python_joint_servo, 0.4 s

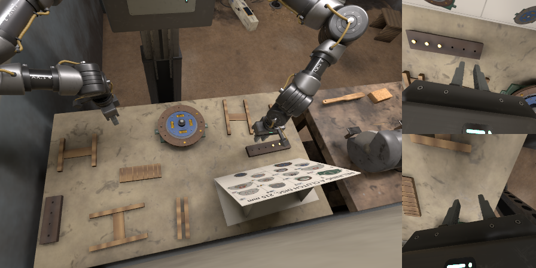R joints 82 34 -126 135 -64 -33 75, 299 -251 112, 0 0 -100, -94 -34 0, 43. L joints 86 40 -121 94 -56 -5 -39, 499 335 98, 0 0 -100, -4 -100 0, 22. Torso joints 918. Base. Camera 803 -69 878, -42 18 -89, 22 97 9
right.servo_j([1.423, 0.602, -2.191, 2.361, -1.117, -0.570, 1.314])
right.gripper.move(0.043)
left.servo_j([1.498, 0.700, -2.116, 1.642, -0.983, -0.092, -0.680])
left.gripper.move(0.022)
torso.move(0.918)
base.move(0.000, 0.000, 0.000)

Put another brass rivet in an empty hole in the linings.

right.servo_j([1.426, 0.604, -2.191, 2.364, -1.118, -0.568, 1.314])
left.servo_j([1.460, 0.774, -2.161, 1.435, -0.900, 0.005, -0.920])
torso.move(0.917)
